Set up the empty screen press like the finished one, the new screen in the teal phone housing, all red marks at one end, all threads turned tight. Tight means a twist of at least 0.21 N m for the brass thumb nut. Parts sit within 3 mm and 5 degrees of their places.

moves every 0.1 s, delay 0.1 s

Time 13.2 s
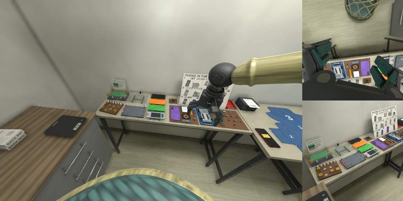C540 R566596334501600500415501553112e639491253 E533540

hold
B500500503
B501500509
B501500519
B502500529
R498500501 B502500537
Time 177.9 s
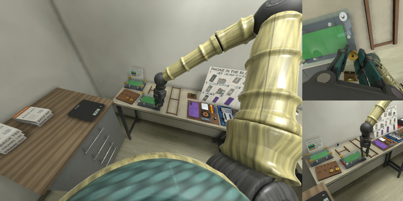C546 R517646385499600499562500421025e602509357 E481546

R501500500501554499500
R501500500500554499500
R501500500500554499500e472479496
R500500500500554499500
R500500499500555499500e467478494
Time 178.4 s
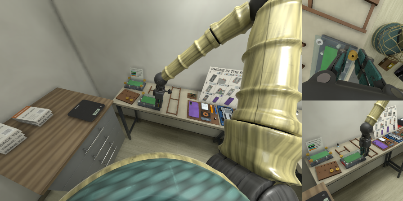C546 R517646385499600500469499405025e591499355 E481546

R500500499500555499500
R500500499500554499500e461478493
R500500499500553499500
R499500498500553499500e458481491
R499500498500554498500
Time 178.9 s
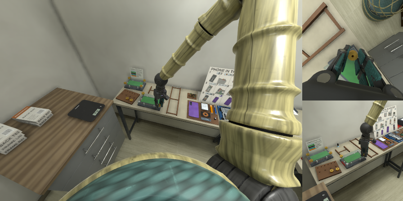C546 R517646385499600500403499474025e572489351 E481546

R499500498500554499500e457486491
R499500499500554499500
R499500499500553499504
R499500499500554499500e463492491
R499500499500551499500
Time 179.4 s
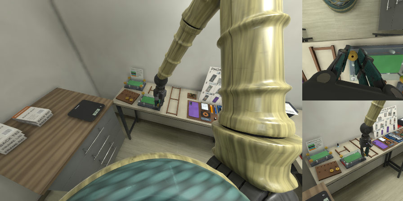C546 R517646385500600500426500567023e551481346 E481546

R499500499500539499500
R499500499500526500500
R499500498500520500500
R499500498500519500500
R499500498500518500500
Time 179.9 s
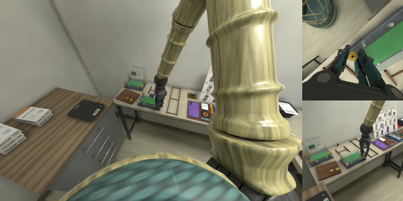C546 R517646385500600500475500597024e539479343 E481546

R498500498500518500500
R498500498499518500500
R498500498499518500500
R498500498500519500500e492500498
R499500498500519500500
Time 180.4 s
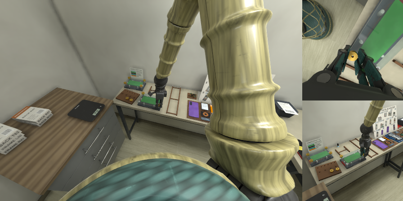C546 R517646385500600500507500600024e534479341 E481546

R499500498499518500500
R498500498499517500500
R498500498500511500500
R498500498500505500500
hold
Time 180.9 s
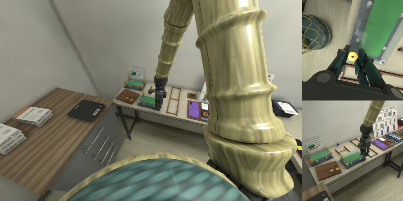C546 R517646385500600501532499595025e530479340 E481546

hold
R500500500500500500500
hold
hold
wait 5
R500500500500500500510
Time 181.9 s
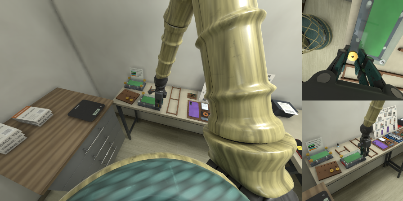C546 R517646385500600501532499595025e529479340 E481546

hold
hold
hold
R499497500
R497488499499499500500
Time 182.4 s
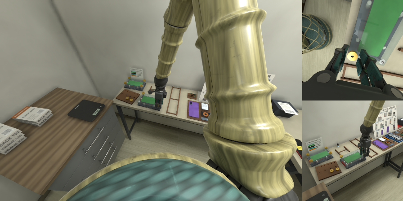C546 R518646385500600501532499595035e529479340 E481546

R493481500499494500500
R484485504500481500500
R476494509500469500500
R472500512500462500500e508507510
R471503512499460501500
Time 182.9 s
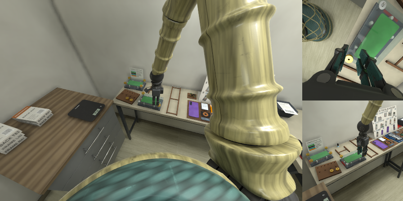C546 R510640388501600500499500600035e530476337 E481546

R471502511500460501500
R470502511500460501500
R469502511500460500500
R470503512500460500500e510516518
R470502512500461501500
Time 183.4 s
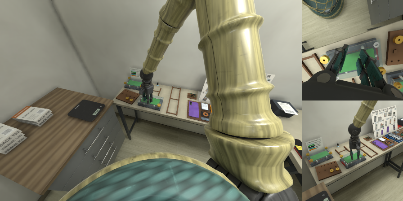C546 R494641394501600500431501572035e534482345 E481546

R471502511500461501500
R471502511500461501500
R470502511500460501500e511522520
R470503511500460501500e511524521
R471503512500460501500e508525520
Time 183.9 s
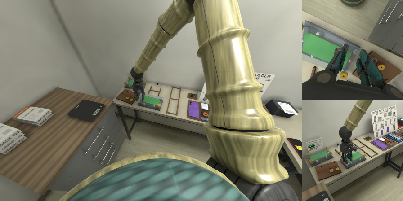C546 R478643400500600500400500506035e540492355 E481546

R470502512500460501500e505525519
R470502511500461500500e504526518
R471502510500462500500
R474504510500465501500
R481508507500474501500
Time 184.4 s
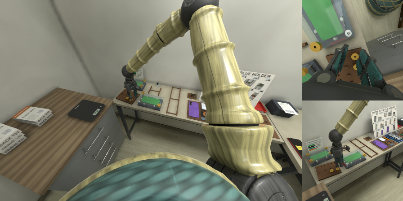C546 R462644406501600500422500438035e541506365 E481546

R489511504500485501500
R495507501501493501500
hold
hold
hold
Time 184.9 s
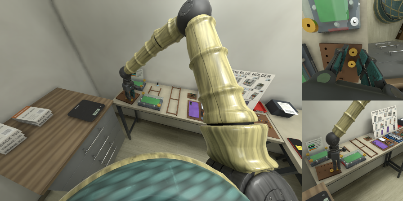C546 R457647407500600500436500423035e540513369 E481546

R499501500
R500507500
R500514499e498510505
R500516498
R500514499
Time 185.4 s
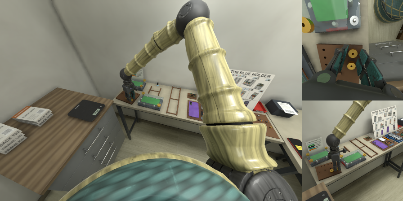C546 R457651407500600500436500423035e539514370 E481546

R500508499
hold
R500500500
R500500500500500500465
hold
